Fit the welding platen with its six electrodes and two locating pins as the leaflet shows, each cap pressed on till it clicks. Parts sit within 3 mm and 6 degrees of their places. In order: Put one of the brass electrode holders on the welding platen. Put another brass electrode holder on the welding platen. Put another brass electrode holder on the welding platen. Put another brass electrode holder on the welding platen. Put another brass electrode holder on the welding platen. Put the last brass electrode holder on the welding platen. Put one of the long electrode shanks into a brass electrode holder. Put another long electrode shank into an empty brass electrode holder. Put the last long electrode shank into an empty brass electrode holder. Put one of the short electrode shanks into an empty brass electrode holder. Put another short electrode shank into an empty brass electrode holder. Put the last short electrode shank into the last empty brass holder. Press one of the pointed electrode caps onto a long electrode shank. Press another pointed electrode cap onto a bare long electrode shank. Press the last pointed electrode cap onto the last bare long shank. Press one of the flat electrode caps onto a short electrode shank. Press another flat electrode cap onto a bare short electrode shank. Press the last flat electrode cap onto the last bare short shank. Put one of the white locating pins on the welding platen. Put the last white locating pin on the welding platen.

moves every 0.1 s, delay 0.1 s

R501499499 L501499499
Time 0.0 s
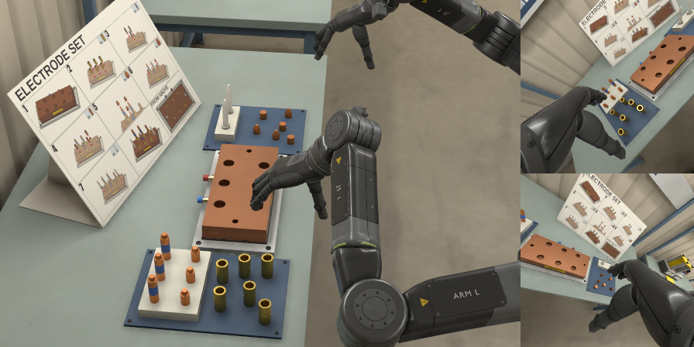C539 R542719623500600500408500539096t515488623i521606624m504606625r487607622l472604602e628712632 L510736521500600500592500461096t515512623i521394624m504394625r487393622l472396602e535719438

B501497501
B505490505
B511481511
B516472516
B521462521
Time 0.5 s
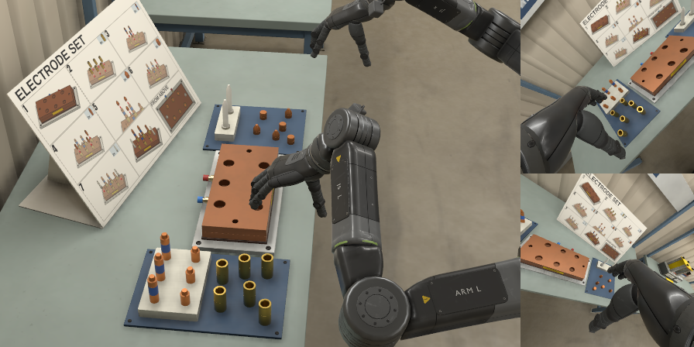C539 R538719627500600500407500536096t515488623i521606624m504606625r487607622l472604602e624713640 L509736524500600500593500464096t515512623i521394624m504394625r487393622l472396602e536719444

B526455525
B529449528
B531446530
B533443532
B534442533
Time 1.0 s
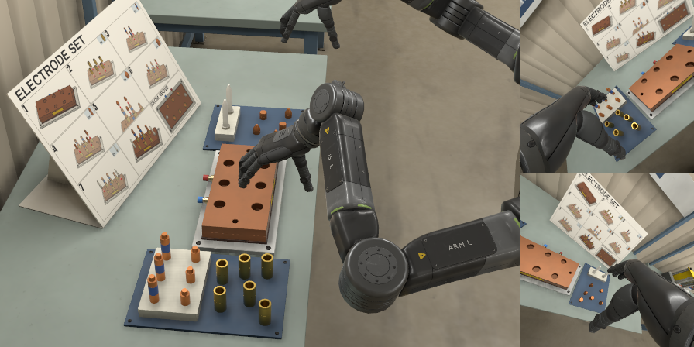C539 R520719648500600500403500526096t515488623i521606624m504606625r487607622l472604602e605712669 L502736543500600500597500474096t515512623i521394624m504394625r487393622l472396602e538719464

B534442532
B532444531
B530446530
B526453526
B523459522
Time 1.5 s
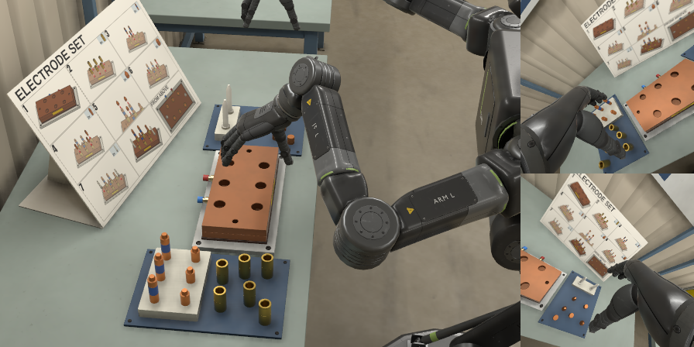C539 R499720667500600500401500515096t515488623i521606624m504606625r487607622l472604602e581712697 L494736561500600500599500485096t515512623i521394624m504394625r487393622l472396602e538719486

B518468518
B513477514
B508486508
hold
hold
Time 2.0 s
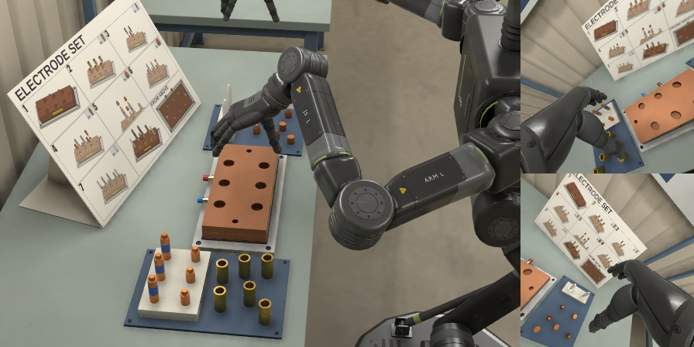C539 R491720673500600500401500510096t515488623i521606624m504606625r487607622l472604602e571712707 L490736566500600500599500489096t515512623i521394624m504394625r487393622l472396602e538719494

hold
hold
hold
hold
hold
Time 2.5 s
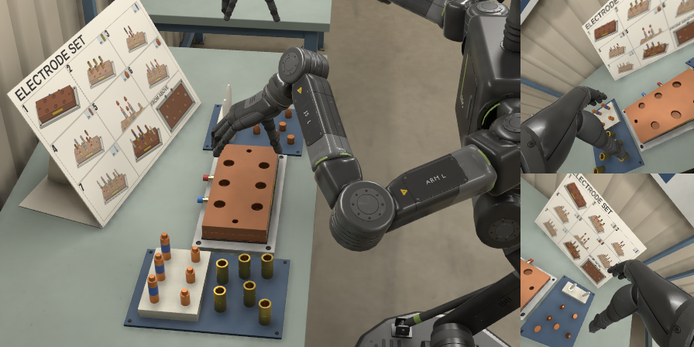C539 R491719673500600500401500511096t515488623i521606624m504606625r487607622l472604602e571712707 L490736566500600500599500489096t515512623i521394624m504394625r487393622l472396602e538719494

hold
hold
hold
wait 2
Li501500500r500513502l500503502
Li502500500m501500500r500540494l502524507
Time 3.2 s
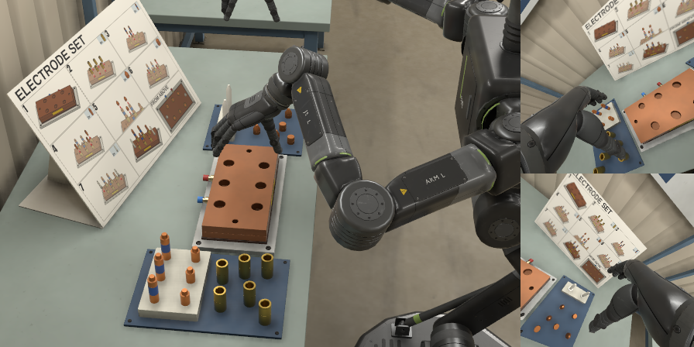C539 R491719673500600500401500511096t515488623i521606624m504606625r487607622l472604602e571712707 L490736566500600500599500489096t515512623i521394624m504394625r487393622l472396602e538719494

Li502500500m502500500r502561468l506556494
Lr503551450l507561465
Lr502525452l504538454
Lr501505474l502510464
Ll500500488
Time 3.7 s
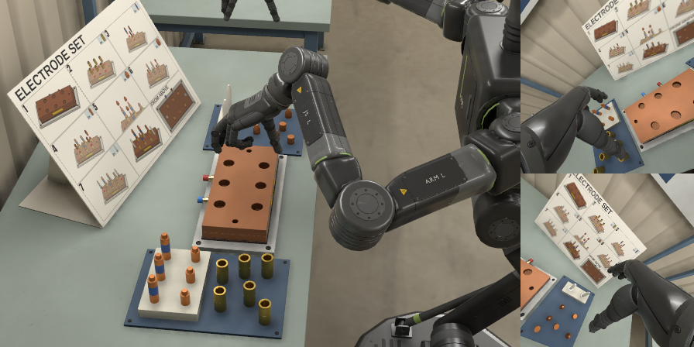C539 R491719673500600500401500511096t515488623i521606624m504606625r487607622l472604602e571712707 L490736566500600500599500489096t515512623i523394624m506394625r490460571l478462569e538719494

Ll501500498
Lr500500499l501500498
Ri501500500r500487501l500497502 Ll500499497
Ri502500500m501500500r500460494l502476507
Rm502500500r502439468l506444494
Ri502500500m502500500r503449451l507439465
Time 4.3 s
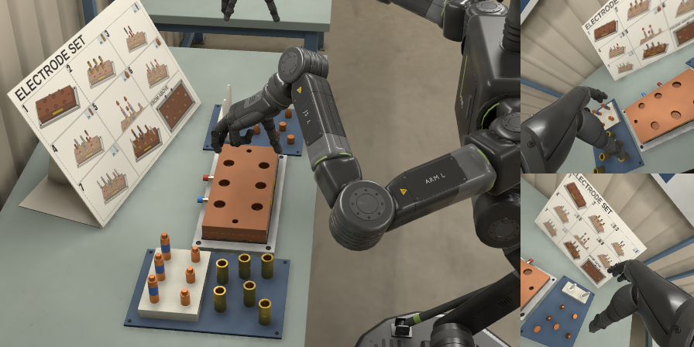C539 R491719673500600500401500511096t515488623i522605624m504606625r487578620l473589608e571712707 L490736566500600500599500489096t515512623i523394624m506394625r490460566l478461560e538719494

Rr502475453l504462454
Rr501495474l501490464
Rl500500488
Rl501500498 Lt500499500i501503501m500501500
Rr500500499l501500498 L500503496500502500500t500494501i501510501m500507500
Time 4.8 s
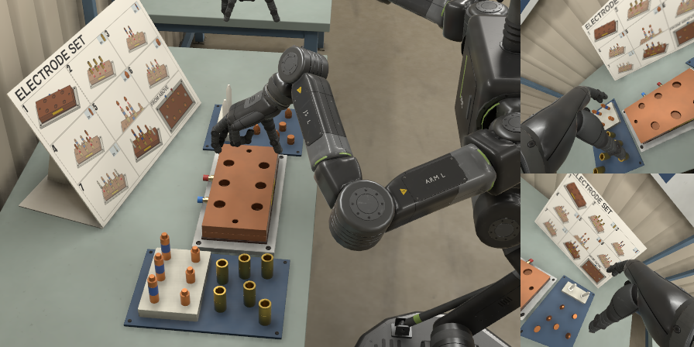C539 R491719673500600500401500511096t515488623i524605624m506606625r490540567l478538562e571712707 L490736566500600500599500489096t515512623i523394624m506394625r490460566l478461560e538719494

Rl500501497 L498509491500504500500t500488501i500515501m500512500
Rl500501497 L494517484500506500500t500486501i500512500m500512500
L492524477500506500500t500488500i500511500m500512500
L489532471501506500500t500489500i500511500m500512500
L487538467501506501500t500488500i500512500m500512500
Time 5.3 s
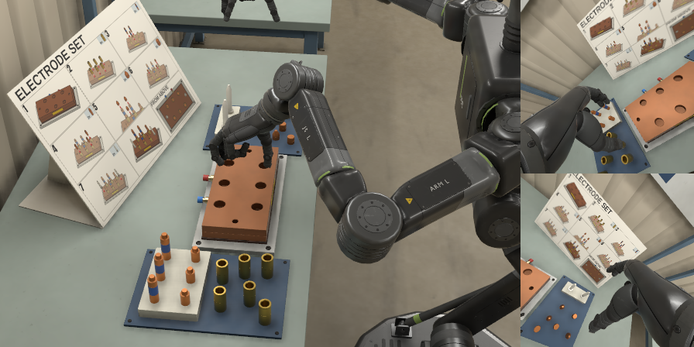C539 R491719673500600500401500511096t515488623i524605624m506606625r490540566l478539559e571712707 L487744559501600499598499481069t515496624i524413626m506410625r490460566l478461560e543724486

L486543464500506501500t500487500i500511500m500512500
L486544464500506501500t500489500i500511500m500512500
L487544466500505500500t500490500i500505500m500510500
L487543468t500498500i500504500m500505500
L489538472t500498500m500503500e514508489
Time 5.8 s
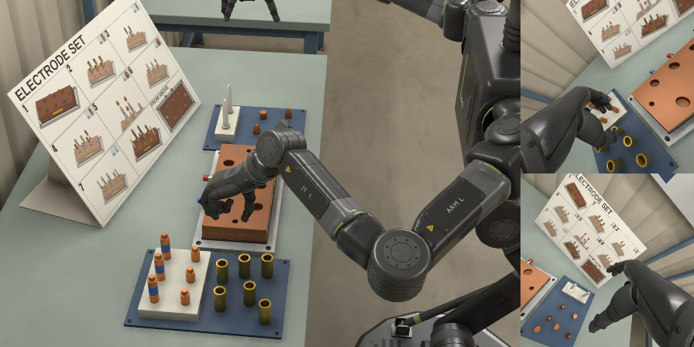C539 R491719673500600500401500511096t515488623i524605624m506606625r490540566l478539559e571712707 L480767542500600500596500472036t515479624i524428626m506428625r490460566l478461560e554733475

L491532475i500502500e511505491
L495523486t500492499i500505499m500504499r500500498l501500499
L499515496t500498500i500500499m501500500r500499500l501500500
L502507503t500499500i500499500r500500501
Lr500500501
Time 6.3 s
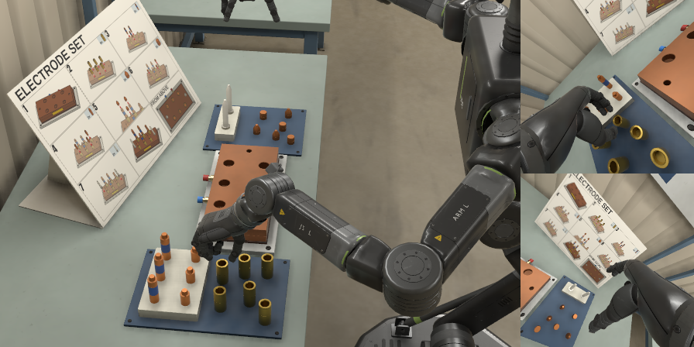C539 R491719673500600500401500511096t515488623i524605624m506606625r490540566l478539559e571713707 L476780534500600500596500472029t515475624i524432625m506431625r490460565l479461559e558735473

hold
hold
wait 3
L501498500
L502497500
hold
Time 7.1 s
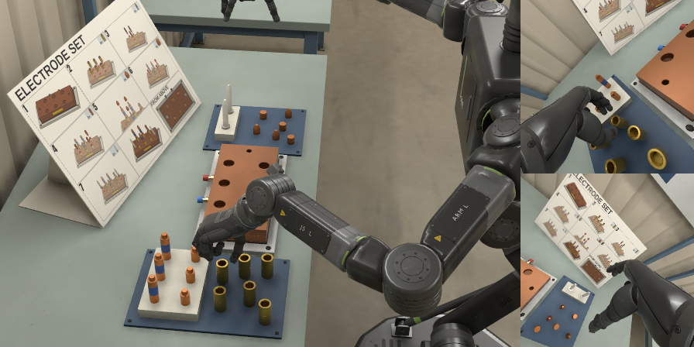C539 R491719673500600500401500511096t515488623i524605624m506606625r490540566l478539559e571713707 L477780534500600500596500472032t515477624i524430625m507429625r490460566l479461560e558735473

hold
hold
L501507501
L501514501
L501518501
L500516500t500497500i500503500m500503500
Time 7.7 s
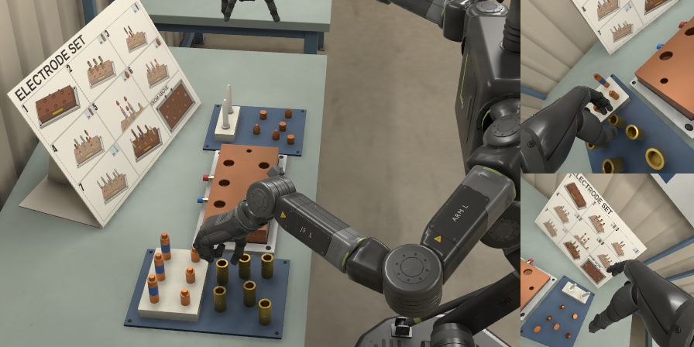C539 R491719673500600500401500511096t515488623i524605624m506606625r490540566l478539559e571713707 L477784535500600500596500472032t515477624i524430625m507429625r490460566l479461560e558737474

L501513500t500495500i500505500m500505500
L501509500i500505500m500505500
Lt500496500i500505500m500505500
Lt500496500i500505500m500505500
L501499500t500496500i500501500m500505500
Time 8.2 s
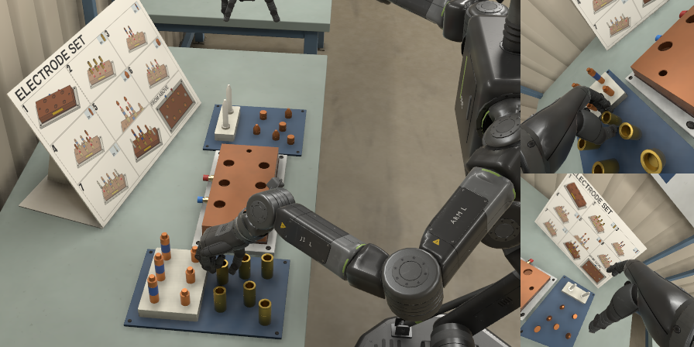C539 R491719673500600500401500511096t515488623i524605624m506606625r490540566l478539559e571713707 L477789535500600500596500472021t515472624i524435626m507435626r490460566l479461560e558739474

Lt500497499i500502499m499502499
Lt501490497i499505498m499504498r500500498l500500498
Lt501486496i499508498m499506497r500500497l500500497
L501498500t501489497i499506499m500505498r500500497l501500497
L501492500t501488497i499507499m500506498r500500497l501500497
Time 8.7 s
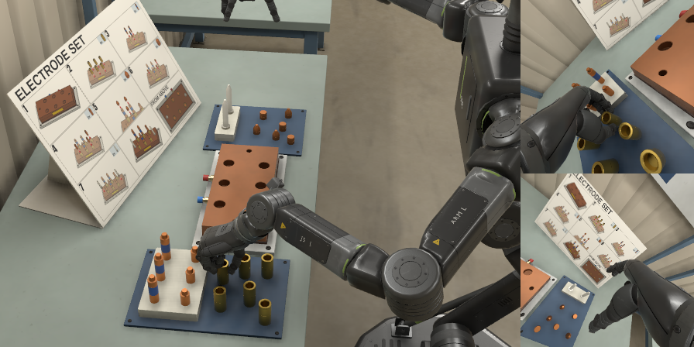C539 R491719673500600500401500511096t515488623i524605624m506606625r490540566l478539559e571713707 L477789535500600500596500472018t515470624i524437625m506437625r490460563l479461557e558739474

L501485502i499507498r500500497
L501477511500498501500t501487496r500500497l500500498
L501473522500497501500i498507497r500500497l500500498
L502473536500497501500t502485495i498508497m500507497l500500498
L502476544500497500500t502484495m500508497r500499497l500499498
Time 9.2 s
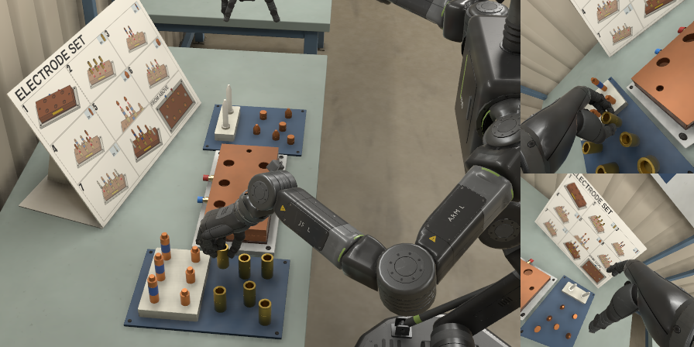C539 R491719673500600500401500511096t515488623i524605624m506606625r490540566l478539559e571713707 L477779543499600500597501475017t515470624i524437625m506437625r490460559l479461554e554737478

L502480550500497500500l500499498e474499532
L502482552500496501500e474498535
L502485551500496501500e475499538
L502486553500496501500r499499499l500499499e477500541
L502489552500497500500e479499544
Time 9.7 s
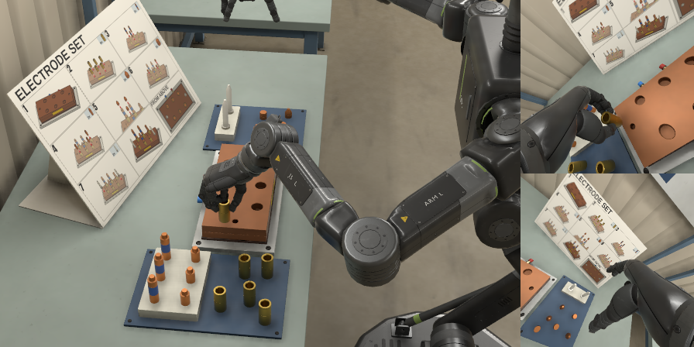C539 R491719673500600500401500511096t515488623i524605624m506606625r490540566l478539559e571713707 L477771569499600500598501481017t515469624i524437625m506437625r490459557l478460552e541737496

L503490553500497501500e481498546
L503492552500497501500r500498499l500499499e484498547
L503494553501496501500e487498549
L502495553501496501500e490497551
L502498553500497501500e493496552
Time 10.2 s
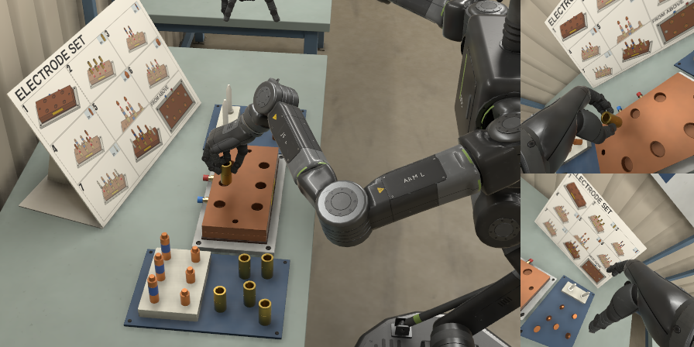C539 R491719673500600500401500511096t515488623i524605624m506606625r490540566l478539559e572712707 L478768597498600500599502487017t515469624i524437625m506437625r490457556l478458550e533736521

L502501550e496496549
L502504547
L502510541
L502511532
L502511516
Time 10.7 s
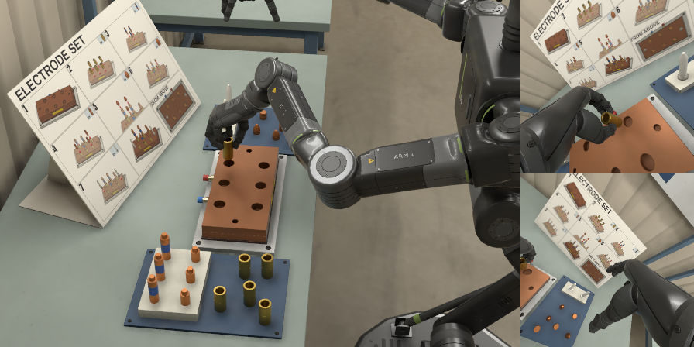C539 R491719673500600500401500511096t515488623i524605624m506606625r490540566l478539559e571712707 L478772620498600500599502488017t515469624i524437625m506437625r490457556l478458550e533735543

L501509502
L501505495
hold
hold
hold
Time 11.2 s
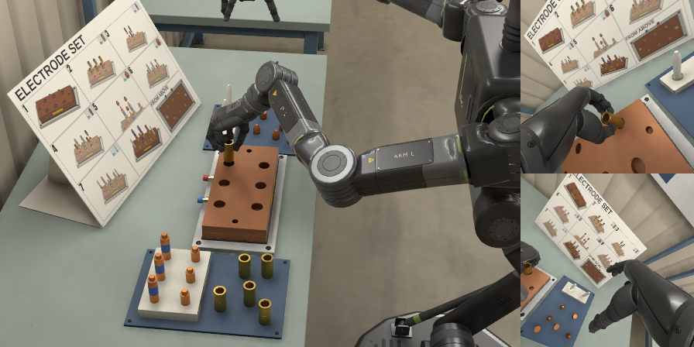C539 R491719673500600500401500511096t515488623i524605624m506606625r490540566l478539559e571712707 L478775620497600500599503488017t515469624i524437625m506437625r490457556l478458550e534737543

hold
L501500499501499499500
L500503499
L501504499
L501504499
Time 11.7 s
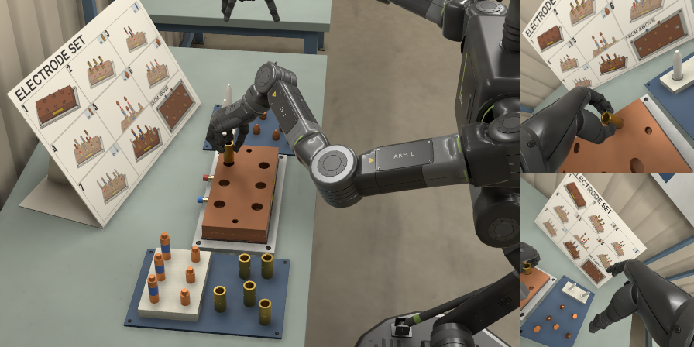C539 R491719673500600500401500511096t515488623i524605624m506606625r490540566l478539559e571712707 L478777620498600501599502489017t515469624i524437625m506437625r490457556l478458550e534738543

L501503499
L501504499
L501503499
L501504499
L501503499
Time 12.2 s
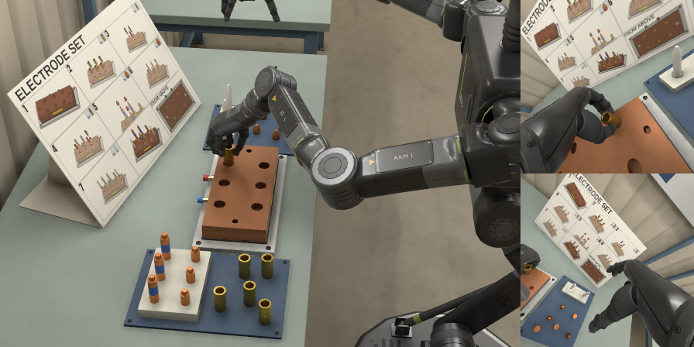C539 R491719673500600500401500511096t515488623i524605624m506606625r490540566l478539559e571712707 L478779620498600501599502489017t515469624i524437625m506437625r490457556l478458550e534739543

L501503499
L501503499
L501504499t502487496i499507498m500506497
L501503499t501495499i500503499m500502499
Lt500501500i500499500m500499500
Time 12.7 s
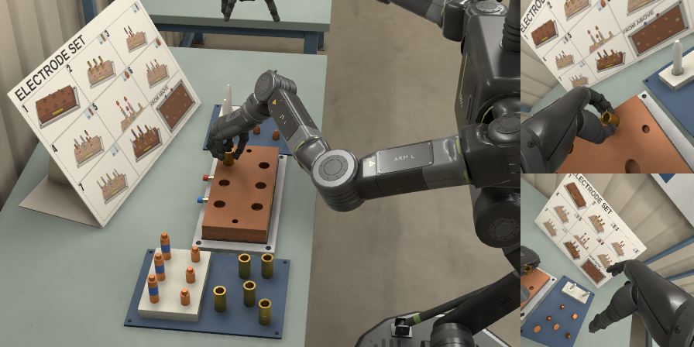C539 R491719673500600500401500511096t515488623i524605624m506606625r490540566l478539559e571712707 L478782620498600501599502489018t515470624i524437625m506437625r490457556l478458550e535740544

Lt500501500m500499500
Lt500502500i499498500m500498500
Lt500502500i500498500m500498500
Lt500505500i500495500m500494500r500500501l500500501
Li500495500m500494500r500502504l500502504
Lm500496500r500501503l501503504
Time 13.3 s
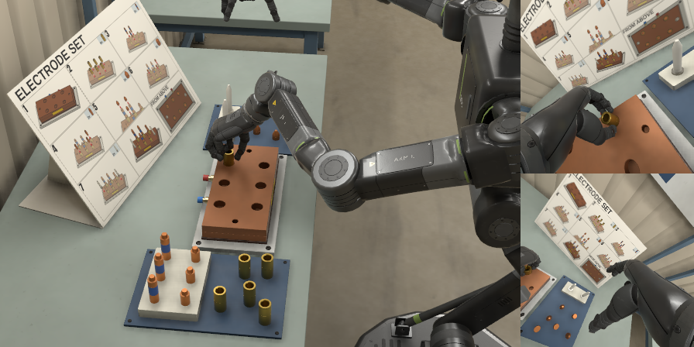C539 R491719673500600500401500511096t515488623i524605624m506606625r490540566l478539559e571712707 L478782620498600501599502489027t514474624i524432625m506432625r490457556l478458551e535740544

Lt501501500m500499500r500502506l501501503
L501500498l501502503
Lr500500504l501502503
L501499498r500500503l501501503
hold
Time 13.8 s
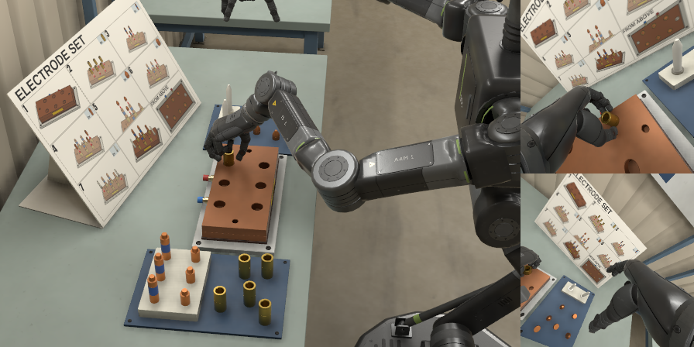C539 R491719673500600500401500511096t515488623i524605624m506606625r490540566l478539559e571712707 L478782620498600501599502489032t515476624i524430625m506429625r490459564l479462557e535741543

Lr500500502
Lr500500502l500500501
L501496498
L501489498l500500501
L501479498l500499501e496488499
L501470496e494483498
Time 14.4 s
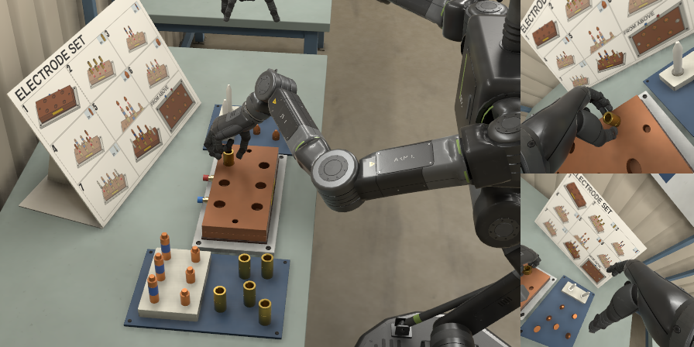C539 R491719673500600500401500511096t515488623i524605624m506606625r490540566l478539559e571712707 L478778620498600501599502489032t515476624i524430625m506429625r490459566l479461559e534739543

L501465487
L500467470
L499474455
L499482447
L500489444500500499500
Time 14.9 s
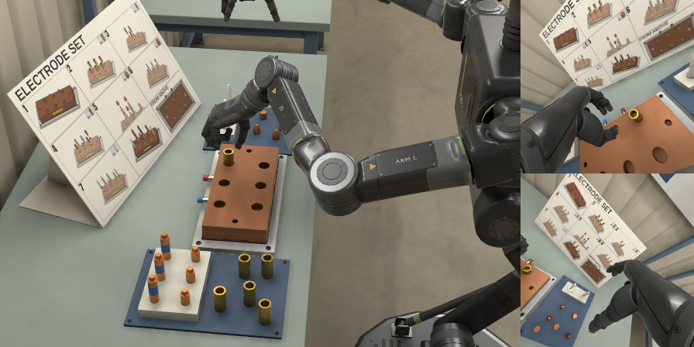C539 R491719673500600500401500511096t515488623i524605624m506606625r490540566l478539559e571712707 L477764604498600501599503489032t515476624i524430625m506429625r490459566l479461560e532734528

L500494445e505500453
L499497445499500499500e507498453
L499499444
L500500444
L500502444500500499500
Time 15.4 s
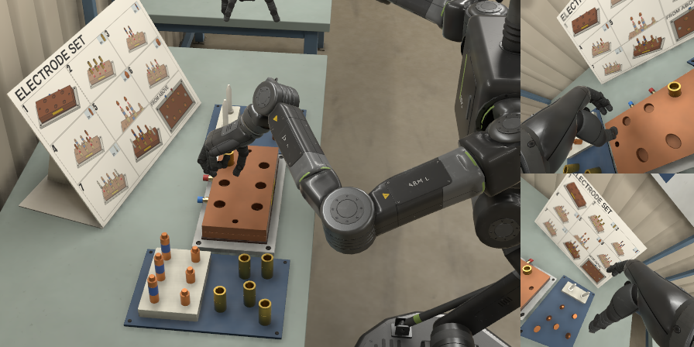C539 R491719673500600500401500511096t515488623i524605624m506606625r490540566l478539559e571713707 L477763576498600500599502489032t515476624i524430625m506429625r490459566l479461560e537735504

L499504444
L499505444
L499506444e524496459
L500508445
L500510445500500499500
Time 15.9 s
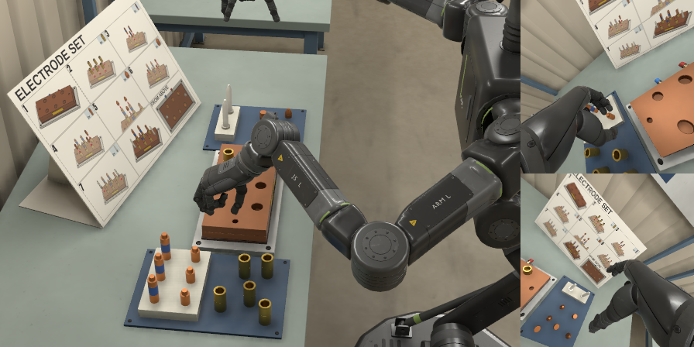C539 R491719673500600500401500511096t515488623i524605624m506606625r490540566l478539559e571712707 L477766548499600500599501489032t515476624i524430625m506429625r490459566l479461560e549734482

L500512446
L499513448
L499516450
L500517455
L500518461
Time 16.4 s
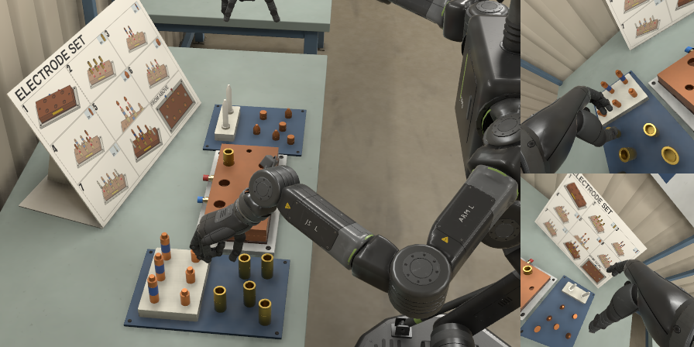C539 R491719673500600500401500511096t515488623i524605624m506606625r490540566l478539559e571712707 L476774522500600500599500489032t515476624i524430625m506429625r490459566l479461560e562733469

L501517473
L501513489
L501508501
hold
hold
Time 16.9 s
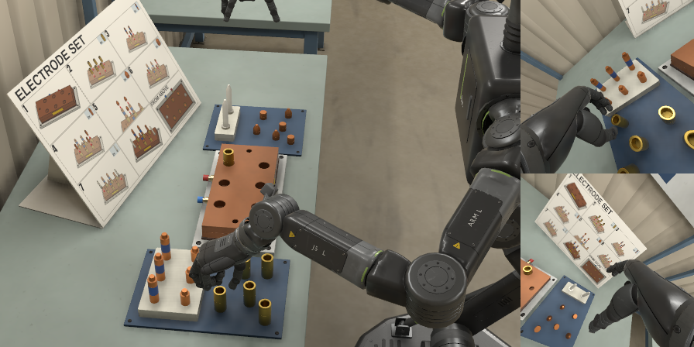C539 R491719673500600500401500511096t515488623i524605624m506606625r490540566l478539559e571712707 L476780516500600501599500489032t515476624i524430625m506429625r490459566l479461560e565734467

L501499500
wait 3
L501499501
L501499502
hold
hold
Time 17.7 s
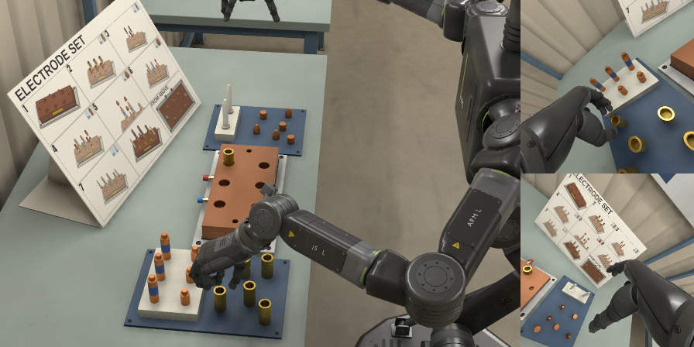C539 R491719673500600500401500511096t515488623i524605624m506606625r490540566l478539559e571712707 L476780516500600500599500489032t515476624i524430625m506429625r490459566l479461560e565734467

hold
L501506500
L501513501e499501501
L501517501
L501514500t500498500i500503500m500503500
L501512500t500496500i500505500m500505500
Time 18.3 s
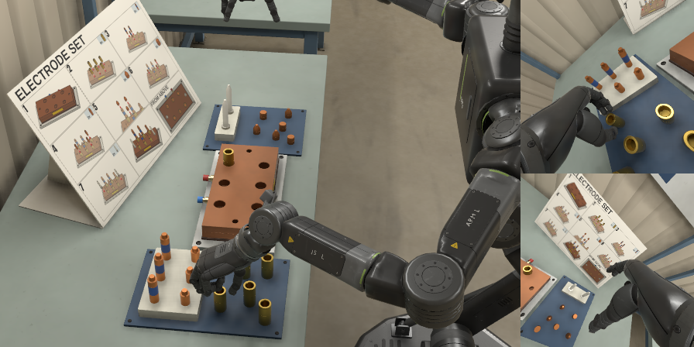C539 R491719673500600500401500511096t515488623i524605624m506606625r490540566l478539559e571712707 L476787516500600500599500489031t515476624i524430625m506430625r490459566l479461560e565736467

L501508500t500496500m500505500
Lt500496500i500505500m500505500
L501501500t500496500i500505500m500505500
Li500505500m500506500
Lt500499499i500501499m500501499
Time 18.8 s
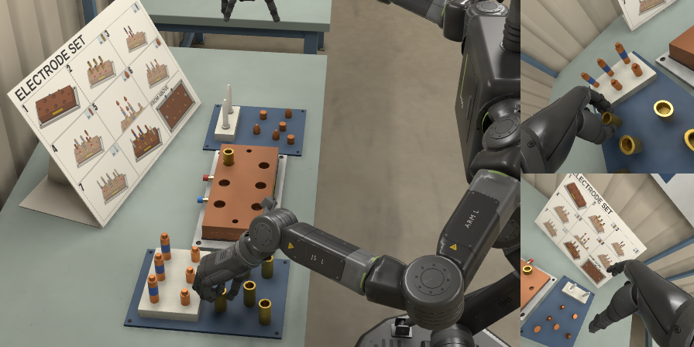C539 R491719673500600500401500511096t515488623i524605624m506606625r490540566l478539559e571712707 L476789516500600500599500489020t515472624i524437626m506437626r490459566l479461560e565736468

Lt500492498i499503499m500503498r500500498l500500498
L502495500t501485496i499506498m500506497r500500497
L501487501t501483495i499508498m499507497l501500497
L502478506i499509497m499508497r500500497
L504472516m499509496r500500497l501499497
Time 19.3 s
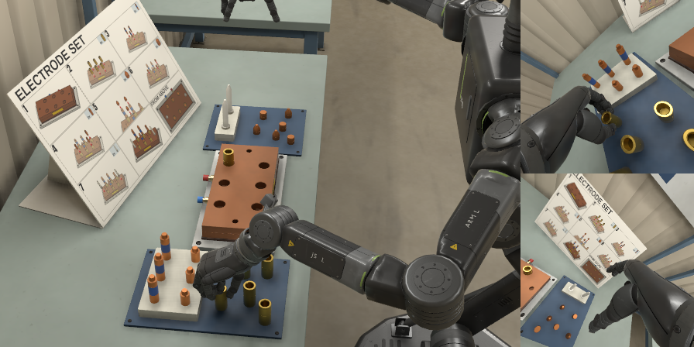C539 R491719673500600500401500511096t515488623i524605624m506606625r490540566l478539559e571712707 L476785517500600500599500489017t515469624i524437625m506437625r490459563l479461557e565735467

L507470529t502485496i498509497m500509497r500500497
L510470542r500500497l500500498
L512474550m500508497r500500497l500500498
L513479554
L514484555500500501500t502484495r500499497l500499498
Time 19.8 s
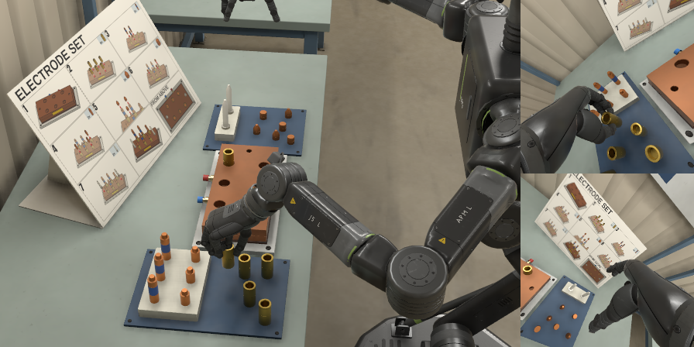C539 R491719673500600500401500511096t515488623i524605624m506606625r490540566l478539559e571712707 L481772538500600500599500489017t515470624i524438625m506438625r490460559l479460553e556736475

L514486556e474503530
L514488556e473502534
L514490557r499499499l500499499e474503538
L514493556e476505541
L514493556e477503544
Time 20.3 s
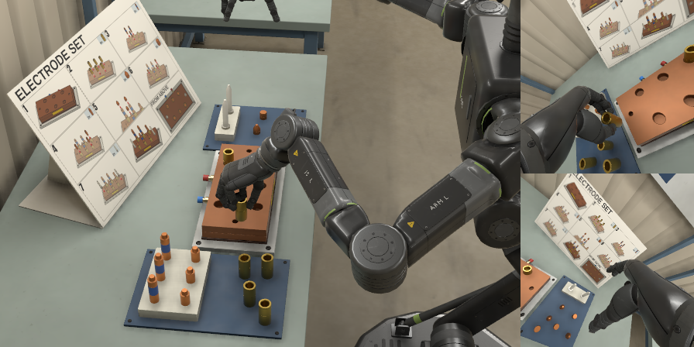C539 R491719673500600500401500511096t515488623i524605624m506606625r490540566l478539559e571712707 L487768566499600500599501489017t515470624i524438625m506438625r490458557l478458551e543738492

L514495556500501501500
L514496557
L515499556
L514501555
L514503554e492501550
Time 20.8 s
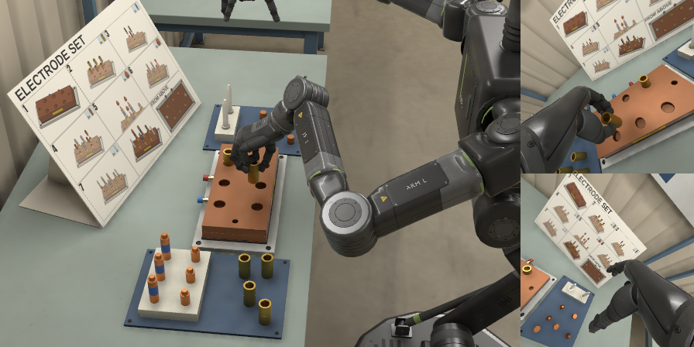C539 R491719673500600500401500511096t515488623i524605624m506606625r490540566l478539559e571712707 L494767595498600500599502488017t515470624i524438625m506438625r490458557l478458551e535740517

L513506552e495500548
L512509547e499502544
L511513540e502504538
L508513526
L504511509
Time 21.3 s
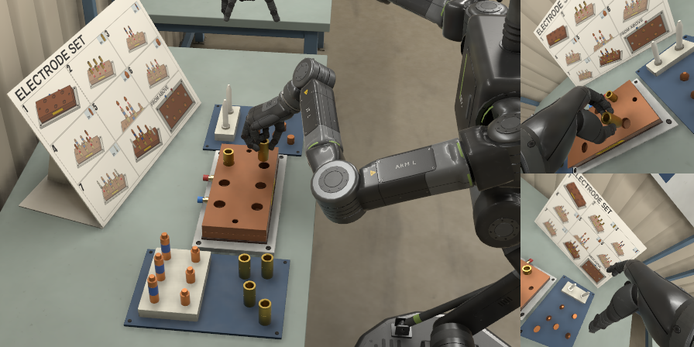C539 R491719673500600500401500511096t515488623i524605624m506606625r490540566l478539559e571712707 L499773618498600500599502488017t515470624i524438625m506438625r490458556l478458551e534741537

L501506498501500501500
L500502495
hold
hold
L501499500
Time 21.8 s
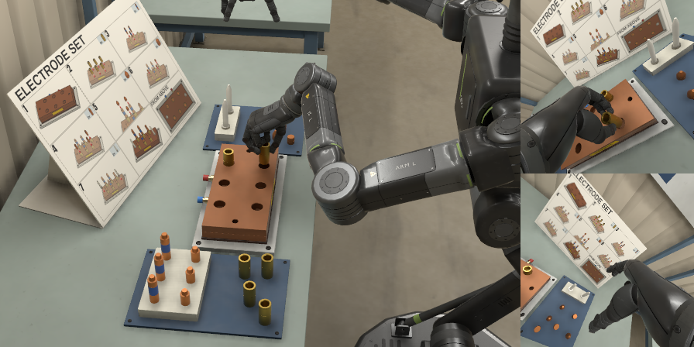C539 R491719673500600500401500511096t515488623i524605624m506606625r490540566l478539559e571712707 L499775618498600500599502489017t515470624i524438625m506438625r490458556l478458551e535742537

hold
L500501499500499499500
L500503498501499498500
L500504499
L501504499
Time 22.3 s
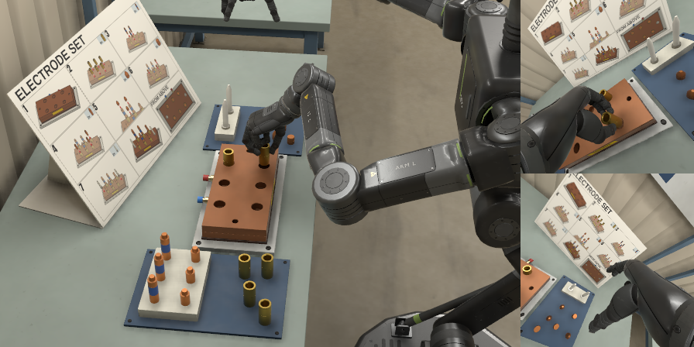C539 R491719673500600500401500511096t515488623i524605624m506606625r490540566l478539559e571712707 L498777618499600501599501489017t515470624i524438625m506438625r490458556l478458551e535743537

L501503499
L501503499
L501503499
L501504499
L501504499
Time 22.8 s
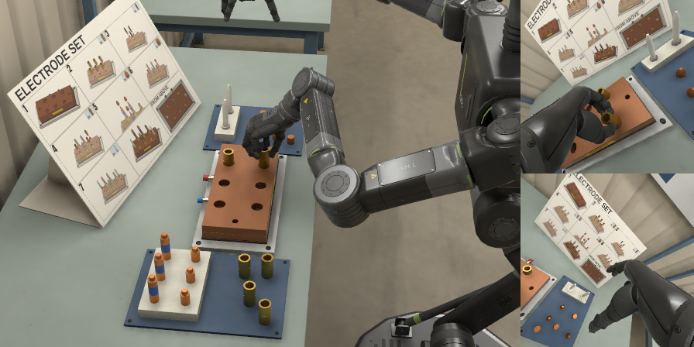C539 R491719673500600500401500511096t515488623i524605624m506606625r490540566l478539559e571712707 L499779618499600501599501489017t515470624i524438625m506438625r490458556l478458551e536745537

L501503499
L501503499
L501504499t502488496i499507498m500506498r500499499
L501503499t501496499i500502499m500502499r500499500
L501501499t500501500i500499500m500499500r500501500
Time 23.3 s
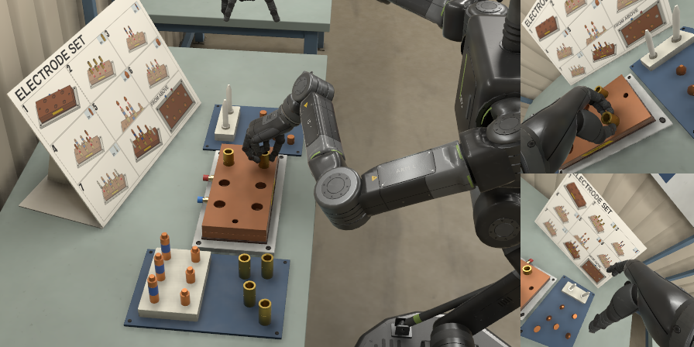C539 R491719673500600500401500511096t515488623i524605624m506606625r490540566l478539559e571712707 L498782618499600501599501489017t515470624i524437625m506438625r490457556l478458551e536746537

Lt500501500m500499500r500501500
Lt500502500i500498500m500498500
Lt500502500i500497500m500498500
Lt500505500i500494500m500493500r500500502l500501501
Lt500504500r500501504
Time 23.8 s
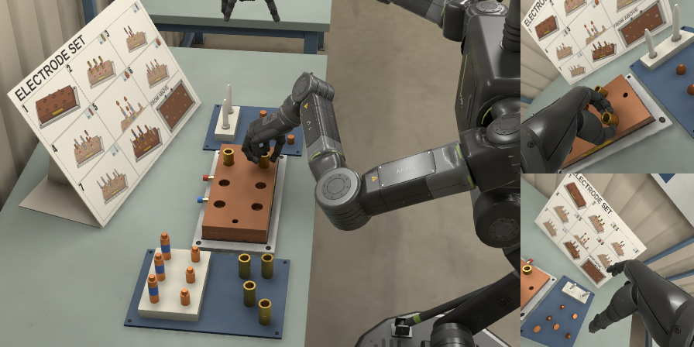C539 R491719673500600500401500511096t515488623i524605624m506606625r490540566l478539559e571712707 L499782618499600501599501489025t515474624i524433625m506434625r490458557l478459551e536746537

Ll501502505
Lm500499500r500501506l501501504
L501499498
Lr500500504l500500502
L501499498r500500502
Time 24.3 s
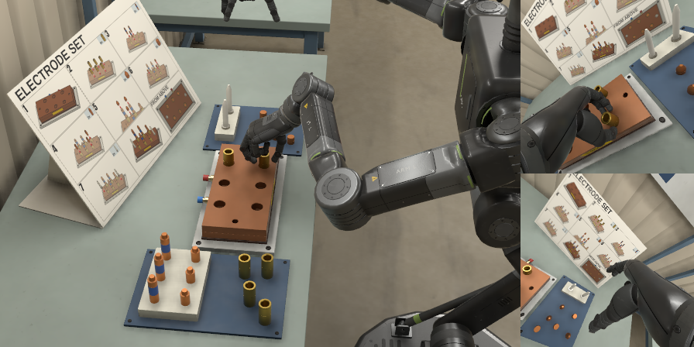C539 R491719673500600500401500511096t515488623i524605624m506606625r490540566l478539559e571712707 L499782618499600501599501489032t515476624i524430625m506429625r490460564l478460557e536746536

Lr500500502l500500502
hold
Ll500500502
L501494499
L501487499
L501476499
L501467498e493483502
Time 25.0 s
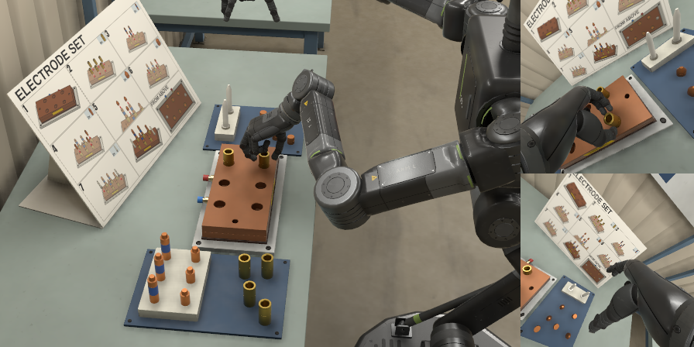C539 R491719673500600500401500511096t515488623i524605624m506606625r490540566l478539559e571712707 L499777618499600501599501489032t515476624i524430625m506429625r490460566l478460559e536744537

L499464486e492482491
L497469467e494486473
L496478451
L496485443
L496493441
